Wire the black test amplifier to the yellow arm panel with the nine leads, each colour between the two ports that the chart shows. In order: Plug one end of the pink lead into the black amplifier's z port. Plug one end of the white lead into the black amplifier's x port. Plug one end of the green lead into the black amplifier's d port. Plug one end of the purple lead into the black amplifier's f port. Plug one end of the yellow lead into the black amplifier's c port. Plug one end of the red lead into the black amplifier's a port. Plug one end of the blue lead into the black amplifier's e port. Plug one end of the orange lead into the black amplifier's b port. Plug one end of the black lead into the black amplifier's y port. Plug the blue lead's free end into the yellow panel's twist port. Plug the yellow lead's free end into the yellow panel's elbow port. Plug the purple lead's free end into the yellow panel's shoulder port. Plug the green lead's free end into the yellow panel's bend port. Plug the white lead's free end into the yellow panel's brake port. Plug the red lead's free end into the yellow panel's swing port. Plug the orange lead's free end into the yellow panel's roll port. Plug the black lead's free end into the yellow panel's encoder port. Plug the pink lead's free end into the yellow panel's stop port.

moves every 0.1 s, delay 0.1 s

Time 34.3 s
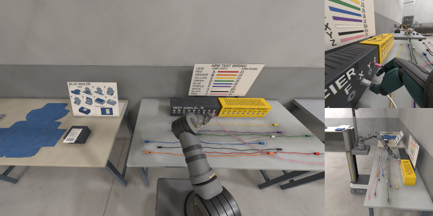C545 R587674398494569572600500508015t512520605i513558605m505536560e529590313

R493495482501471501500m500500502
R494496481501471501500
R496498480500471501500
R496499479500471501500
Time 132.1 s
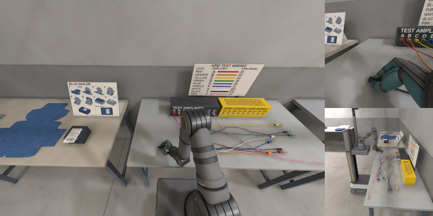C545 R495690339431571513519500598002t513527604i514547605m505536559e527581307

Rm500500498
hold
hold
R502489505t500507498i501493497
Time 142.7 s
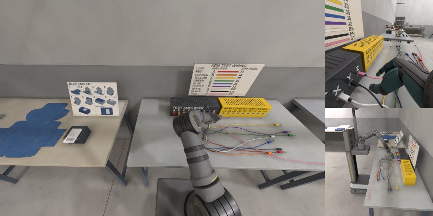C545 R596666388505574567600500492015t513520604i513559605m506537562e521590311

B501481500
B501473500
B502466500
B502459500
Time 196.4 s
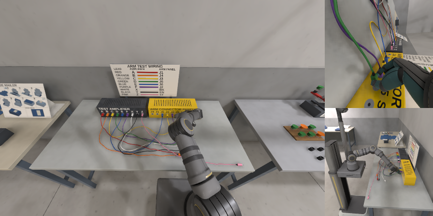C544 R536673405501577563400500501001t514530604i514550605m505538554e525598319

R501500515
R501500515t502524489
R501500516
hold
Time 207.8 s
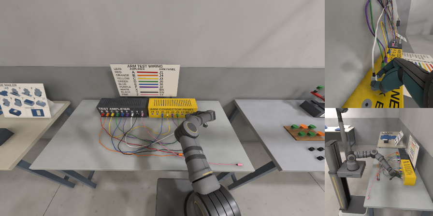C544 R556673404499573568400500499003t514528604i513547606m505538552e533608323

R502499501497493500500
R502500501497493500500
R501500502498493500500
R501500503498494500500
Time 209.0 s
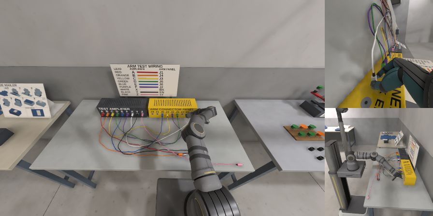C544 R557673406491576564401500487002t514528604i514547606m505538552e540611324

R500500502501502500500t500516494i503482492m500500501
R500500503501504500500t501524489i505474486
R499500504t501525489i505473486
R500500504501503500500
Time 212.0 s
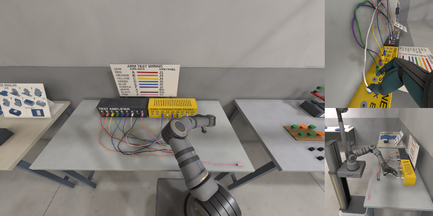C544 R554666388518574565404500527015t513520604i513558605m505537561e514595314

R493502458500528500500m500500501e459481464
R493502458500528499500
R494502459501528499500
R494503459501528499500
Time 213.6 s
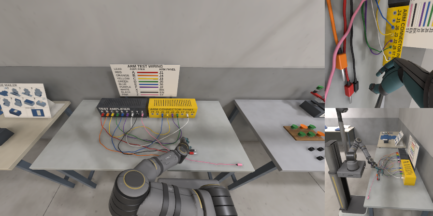C544 R549673341569571513481500598015t513520604i513558605m506536562e484589264

R497508477500517499500
R499505486
hold
hold
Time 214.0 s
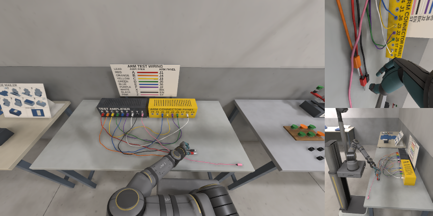C544 R548675333571571501498500600015t513520604i513558605m506536562e482594254

hold
hold
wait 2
R499511499500501500500
R498520498
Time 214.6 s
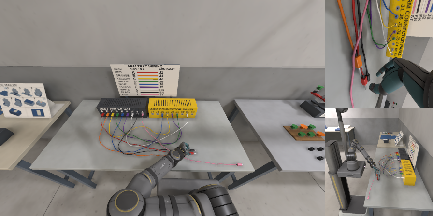C544 R548675333571570501499500600015t513520604i513558605m506536562e482594254

R498527497500502500500
R500526498
R504518502
R507511505
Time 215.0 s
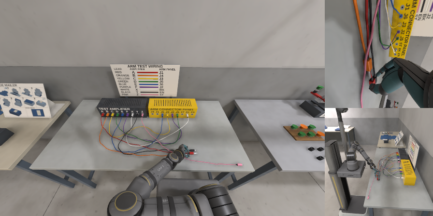C544 R547683332571570500501500600015t513520604i513558605m506536562e480602254

R510504507
R511502506
R512500504
R512500501
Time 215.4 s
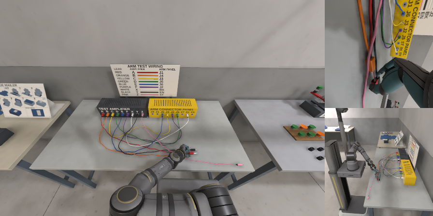C544 R550684334571570500501500600015t513520604i513558605m506536562e480602258

R510500500
hold
hold
hold
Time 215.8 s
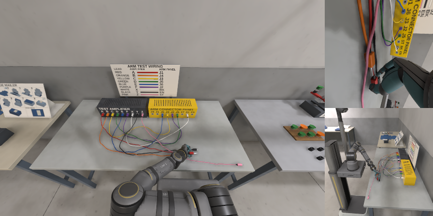C544 R552684334571570500501500600015t513520604i513558605m506536562e480602260

hold
Rt499504500i500496500
hold
Ri500495500
R501500500t500503500i500495500
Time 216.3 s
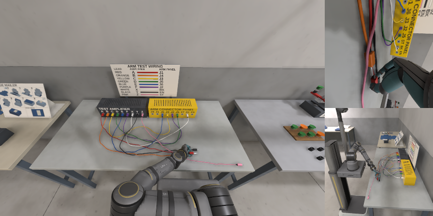C544 R552684334571570500501500600010t512524604i513555605m506536562e480602260

Rt500503500i500495500
Rt500503500i500495500
Rt500504500i500495500
Rt501500500i500499500
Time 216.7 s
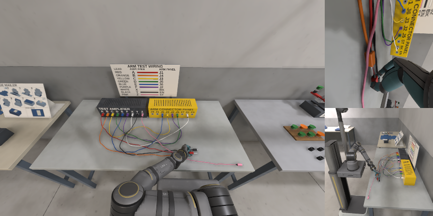C544 R552684333571570500501500600005t512526604i513550606m506537562e480602260

Rt501503499i501496498
Rt501507498i502492497m500500498
Rt501510497i502490496m500500497
hold
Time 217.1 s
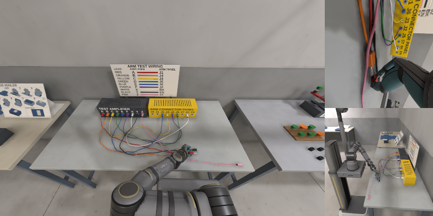C544 R552684333571570500501500600004t513527604i514549605m506537560e480602260

Ri501491497m500500497
hold
Rm500500497
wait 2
Rm500500498
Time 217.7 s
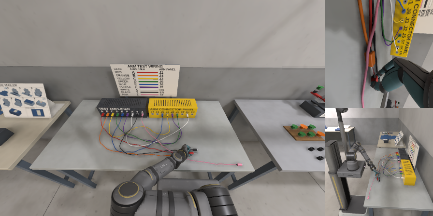C544 R552684333571570500501500600004t513527604i514549605m506537555e480602260

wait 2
R497490505m500501498
R491479510499498500500
R482467519499494500500
R475463527500489501500
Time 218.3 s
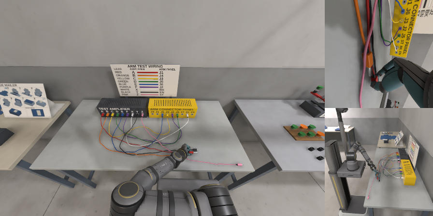C544 R551681335571570500500500600004t513527604i514549605m506538553e481598259

R470469531500483501500
R468478533500478501500
R468487533500474500500
R468492533500473500500
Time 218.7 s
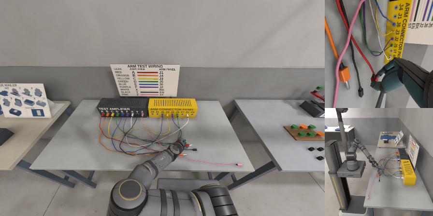C544 R542672344569571511483501599004t513527604i514549605m506538553e483590260

R468495533500472501500
R468497533500472501500
R468497533500472501500
R468497533500472501500
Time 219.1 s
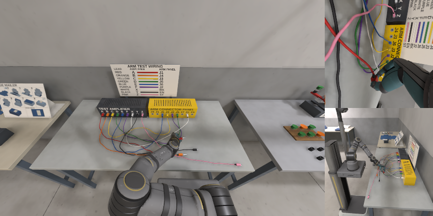C544 R532671354563571530457501590004t513527604i514549605m506538553e485586266

R468496533500472501500
R469496533500471502500e510493529
R469496533500471501500e511495530
R469497533500471501500e511497531
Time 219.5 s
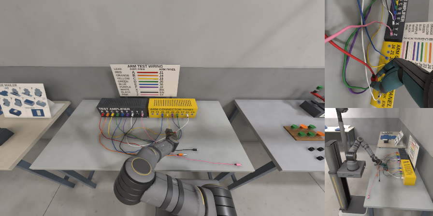C544 R522670364552572547433500574004t513527604i514549605m506538553e488583274

R469497533500472501500e513497532
R470496533499472501500e513499532
R470496534499472501500
R470496534499472501500
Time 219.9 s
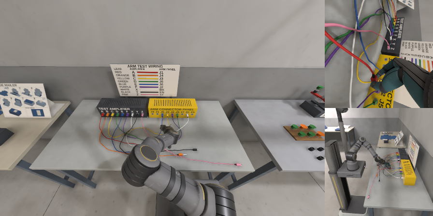C544 R512669375536572559414500552004t513527604i514549605m506538553e491583283

R470497534499472501500
R470497534499472501500
R471497534499472501500
R473500534500474501500
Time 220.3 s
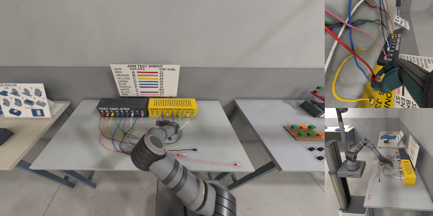C544 R502668385518573566403500526004t513527604i514549605m506538553e496585293

R478508532500479501500
R485515530500485501500e512530529
R492517526500491501500
R496514523
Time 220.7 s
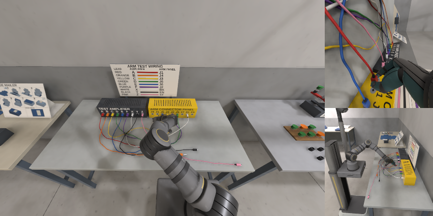C544 R494670394503573568400500504004t513527604i514549605m506538553e500593302

R499509516
R501504509500499500500
R501501504
R501500501
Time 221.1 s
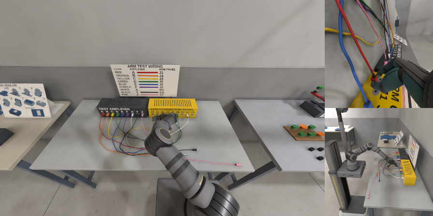C544 R494674399501573568400500502004t513527604i514549605m506538553e501597305

hold
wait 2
R501499500498500500500
R501499500496501500500
R501498501494501500500
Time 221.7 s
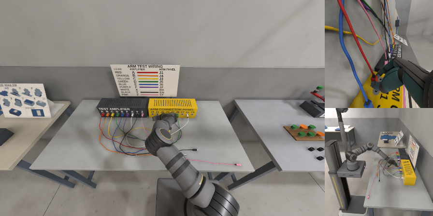C544 R494674399501574568400500501004t513527604i514549605m506538553e502597305

R501498501494501500500
R501498503495500500500
R501498505496500500500
R501499507
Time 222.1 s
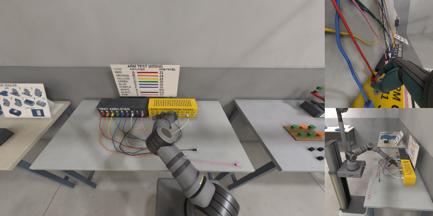C544 R494674400501577563400500502004t513527604i514549605m506538553e503597306

R501499507
hold
R501499503
hold
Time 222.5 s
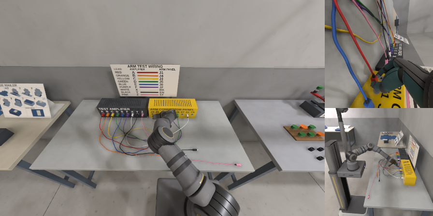C544 R494674401501578562400500502004t513527604i514549605m506538553e504597307

hold
hold
hold
Rt502510497i501492497
R500499500
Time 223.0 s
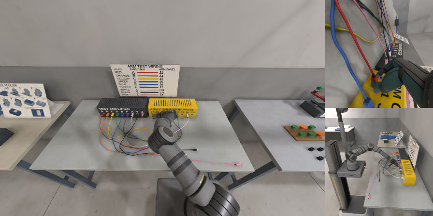C544 R494674402501578562400500502004t513527604i514549605m506538553e504598308

hold
hold
R501498505499499501500t502516495i503486495
R502498509498498501500t503524490i505478490
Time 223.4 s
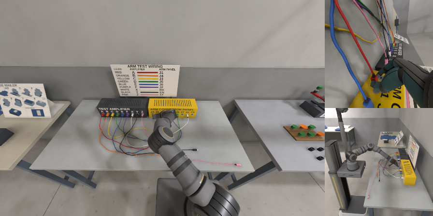C544 R493673402501578562400500502004t514528604i514549605m506538553e504598308

R502498513497498501500t503525489i504477489
R502499513i504476488
R502499515i505476488
R502499516t501524489
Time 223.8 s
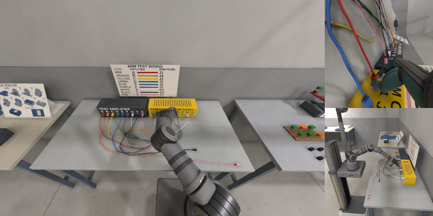C544 R494673405499580560400499500002t515529604i514549605m506538553e507600311

R502499516
R502499516
R502500514
hold
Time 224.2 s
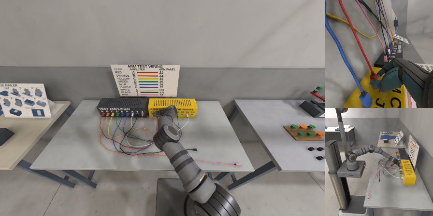C544 R494673409499580559400499500002t518529604i513549605m506538553e509602313

hold
Rt497524489i505476488
hold
hold
